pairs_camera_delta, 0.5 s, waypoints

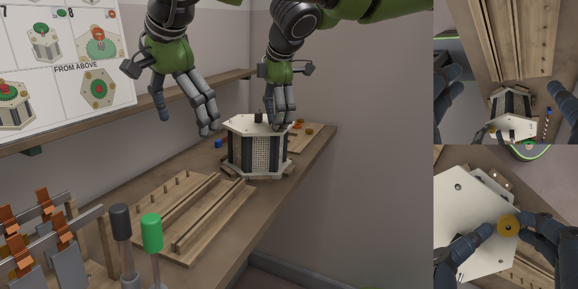R 137 -55 704, 4 94 33, 23 32 -92, 29, tips 0 -23 145, 12 23 146, -12 22 147. L -57 -44 523, 17 85 50, -72 -23 65, 99, tips 0 59 146, 12 -58 147, -12 -57 147. Base. Camera 351, -3 -93 -36

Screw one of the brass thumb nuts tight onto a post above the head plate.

R: position x=-1 y=+1 z=-1 rotation rx=-1.8 ry=-64.1 rz=-24.9 grip=-1 thumb thumb_x=+0 thumb_y=+0 thumb_z=+0 index index_x=+0 index_y=+0 index_z=+0 middle middle_x=+0 middle_y=-1 middle_z=+0 | L: position x=+0 y=+0 z=+0 grip=+1 thumb thumb_x=+0 thumb_y=+0 thumb_z=+0 index index_x=+0 index_y=+0 index_z=+0 middle middle_x=+0 middle_y=+0 middle_z=+0 | base forward=+0 left=+0 turn_left=+0.0
